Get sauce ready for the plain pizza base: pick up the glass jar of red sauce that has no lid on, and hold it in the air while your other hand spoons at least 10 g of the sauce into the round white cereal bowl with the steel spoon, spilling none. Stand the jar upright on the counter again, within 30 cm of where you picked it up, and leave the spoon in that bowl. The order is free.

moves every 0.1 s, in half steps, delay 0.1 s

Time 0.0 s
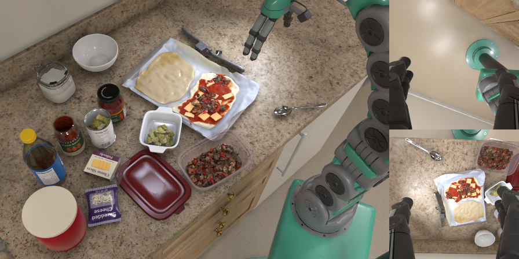C559 R554681424500600500430500428126t500425646i512574647m488574647e588618372 L470696219500600500539500592126t500575645i512426647m488426647e529622241

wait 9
L499500502
R504506501500506500500t500503501i500498501m500498501 L495502515503500503500
R511512502498514500500t500508503i500494502m500494502 L493506530504502509500t500499500
R519518504498522500500t500503500i500498500m500498500 L488508552508502515500t500495501i500504501m500504501
R526522506496528501500t500509503i500493502m500493502 L484508572511502518500t500498500i500502500m500502500
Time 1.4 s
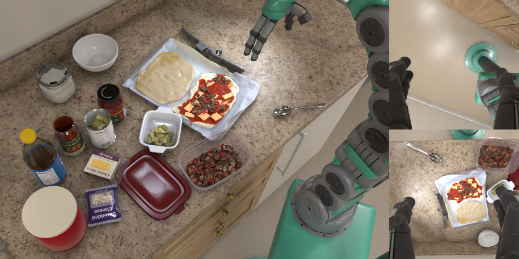C559 R556684424500600499424499435122t500430647i512570648m488570648e589618372 L469697225494600503539499592126t500573646i512427647m488427647e532622243

R528526506496532501500t500497498i500501499m500501499 L477510586512504524500t500496501i500504501m500504501
R530528505496534501500t500500498i500498499m500498499 L476516596514506525500t500489503i500509502m500509502
R532528505496534501500 L473516601515504527500t500499500i500501500m500501500
R532528505496536501500t500503499i500496499m500496499 L474516605515504527500t500493502i500506502m500506502
R530528505496536501500t500504499 L473516603515504529500t500504498i500498499m500498499
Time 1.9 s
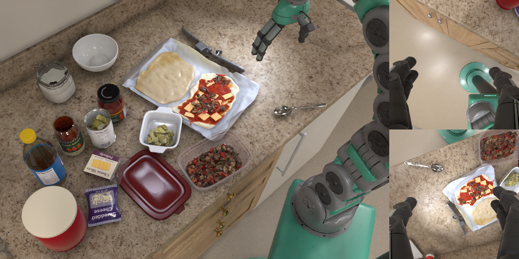C559 R564691426498600495407496463117t500432646i512566647m488566647e592620372 L462701251472595515543498590117t500567647i512433648m488433648e543624250

R532528505496534501500t500504500i500496500m500496500 L475518603517504529500t500498500i500501500m500501500
R534530504496534501500t500503500i500496500m500496500e508508498 L475514603517504529500t500486502i500511502m500511502
R532530505496536501500t500505500i500496500m500496500e504508499 L475516603515506527500t500499499i500501499m500501499
R532528507496536501500t500508500i500496500m500496500e506508501 L473516603515506527500i500499498m500499498
R532528507496536501500t500505500i500494500m500494500 L473518603517504529500t500499499i500499499m500499499
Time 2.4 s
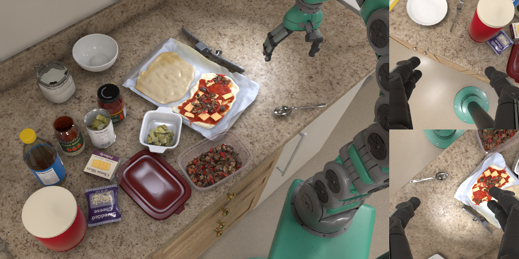C559 R573699427495600493400494495103t500440645i512560647m488560647e595622372 L454705279452583529548497588109t500563647i512437648m488437648e548629254

R532530507496536501500t500507500i500496500m500496500 L473516603517504529500t500482501i500512502m500512502
R532532505496536501500t500503500i500494500m500494500 L475518603515504529500t500500499i500502499m500502499
R530530505496534501500t500507500 L473516603515506529500t500499499i500501499m500501499
R530528507496534501500t500507500i500494500m500494500 L474520605515506529500t500495500i500503500m500503500
R532530507496536501500t500507500 L472516605515504529500t500504499i500498499m500498499
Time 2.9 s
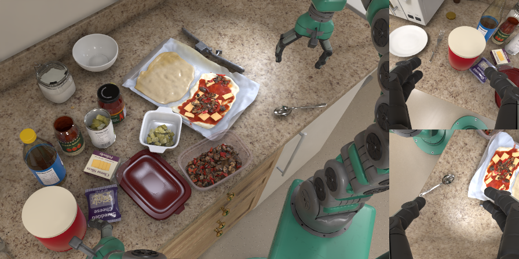C559 R581707429491599491404493528087t500449646i512553647m488553647e598624374 L446709307435563542552498585096t500555647i512442648m488442648e543635255

R532530505496536501500t500507500i500494500m500494500 L476518605515504527500t500498500i500504500m500504500
R532530503496536499500t500505499 L476520605515502527500t500506498i500498499m500498499
R532528505496536499500t500506495i500494499m500494499e499510506 L479518608514500525500t500498499i500500499m500499500
R532530507496536501500e500510508 L485518609511498522500t500491499i500505500m500505500
R532530507496536501500t500500499i500495497m500495497 L489520608509494519500t500499499i500503499m500503499
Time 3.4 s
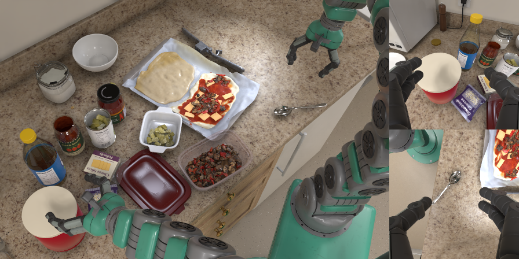C559 R590715430487599491419495559069t500458642i512545646m488545646e599627376 L440713335424542549554499584093t500554646i512444647m488443647e528644266

R532530505496534501500t500503495i500494493m500494493 L494520611506488515500t500496500i500503500m500503500
R532530503496534501500t500505493i500495493m500495493 L500520611505484511500t500503500m500499500
R530528505496534501500i500496493m500496493 L505518608503480505500t500501500i500502500m500501500
R530528507498534500500i500496493m500496493 L510514609503478503500t500502500i500501500m500500499e558530663
R530530505496534501500t500501498i500495493m500495493 L515514612500478502500t500498500i500502500m500501500e535532638
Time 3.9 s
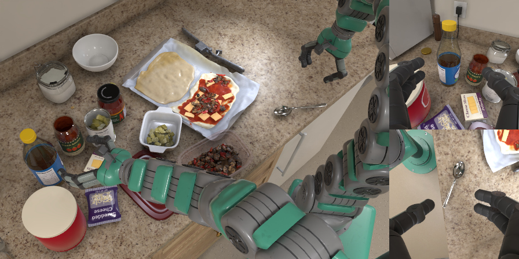C559 R598724432483598493443496582056t500463635i512536636m488536636e602629379 L440718363414535538540500592090t500553646i512447647m488446647e534650305

R530532503496534501500t500502497i500495494m500495494 L516516611500478500500t500499500i500501500e507530614
R530540503496534501500t500507495i500495497m500495497 L509518599499474494500t500498500i500501500m500502500
R530550505496534499500t500509497i500494499m500494499 L500522586500468490500t500492500i500507500m500507500
R528564506496530499500t500508498 L492522568499466488500t500499500i500502500m500503500
R521580503498524500500t500506500i500495500m500495500 L483522549499466486500t500497500i500504500m500503500
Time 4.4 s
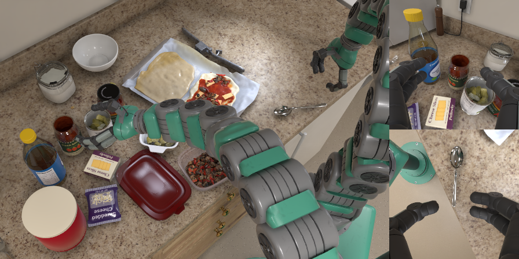C559 R606736433480598494470500596038t500472630i512528631m488528631e606634385 L441722387410542514515499599080t500548646i512452647m488450647e529658331

R513586501500514500500t500507500i500495500m500495500 L478520538499468486500t500503500i500498500m500499500
R504580501t500504500i500495500m500495500e508532535 L479516532499470486500
R500564498i500495500m500495500 L481514523500476490500i500498500
R500544500t500501500i500495500m500495500 L486510518501482494500
R500524500t500501500 L492504510500490498500
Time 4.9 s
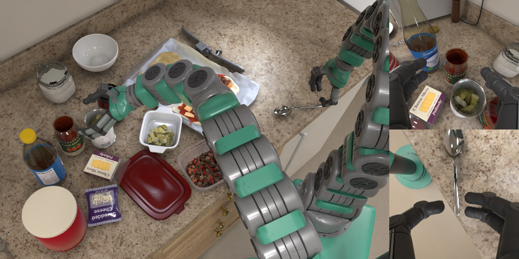C559 R608755433479598495476500597025t500478630i512521631m488521631e610642394 L437727394415553492490500600084t500551646i512450647m488450647e524667348

Rt500500499i500498499m500498499
Rt500504497i500495498m500495498 L498500499500500500500
Rt500499500i500499500m500499500
Rt500501501i500501501m500501501
Ri500502501m500502501 L500502500
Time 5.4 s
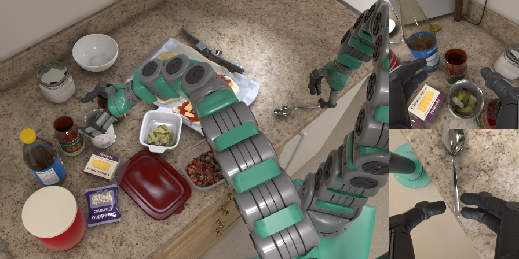C559 R608756433480598495476500597021t500479629i512518630m488518630e610642394 L436727394416553491489500599084t500551646i512450647m488450647e524668349

R500508500 L492510500
R499520502 L482522500
R499530502 L471534499
R499534504 L465540500
R499532504 L463540501
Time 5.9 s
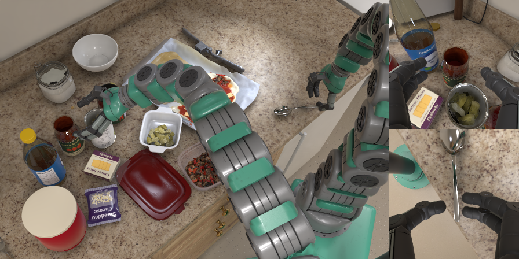C559 R607762433479598495476500597021t500480630i512519631m488519631e612645398 L431734394416553490489500599084t500551646i512450647m488450647e519673351

R499526504500498500500 L467538500
R500520502 L471534499
R500518502 L477530497
R500514502 L481528496
R500512502 L481526498
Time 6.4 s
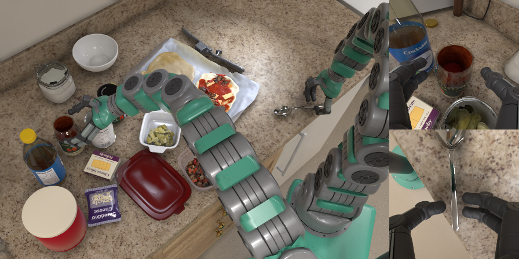C559 R607768434479598494475500597021t500480630i512519631m488519631e613648402 L423743394416553490489500599084t500551646i512450647m488450647e514679352

R500512500 L484524500
R500512498 L485522499
R500508498 L489514498
hold
hold
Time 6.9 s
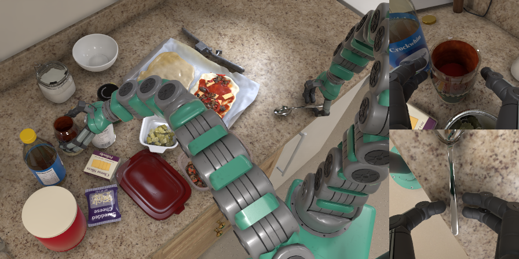C559 R607770434480598495475500597021t500480630i512519631m488519630e614649403 L420747394416553491489500599084t500551646i512450647m488450647e511683353

Lt500495500i500504500m500504500
Lt500494500i500505500
Rm500501501 Lt500495500m500504500
Li500505500m500505500
Li500505500
Lt500499500i500505500m500505500
